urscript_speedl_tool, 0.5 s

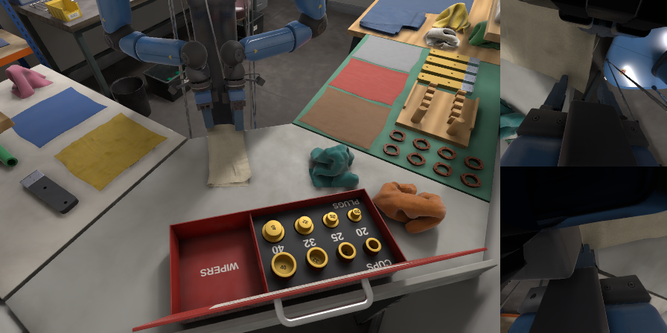R -149 601 688, 8 97 -21, 19 -23 -95, 2. L -53 614 703, 3 94 -33, -18 33 93, 58. Base. Camera 625, -1 77 64, 100 2 0

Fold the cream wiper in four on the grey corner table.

speedl(in_tool([0.000, 0.000, 0.000, 0.00, 0.00, 0.00]), a=5) # right
rq_move(255) # right
speedl(in_tool([0.001, -0.047, 0.015, 0.00, 0.11, -0.01]), a=5) # left
rq_move(129) # left
set_base([0.000, 0.000, 0.000])
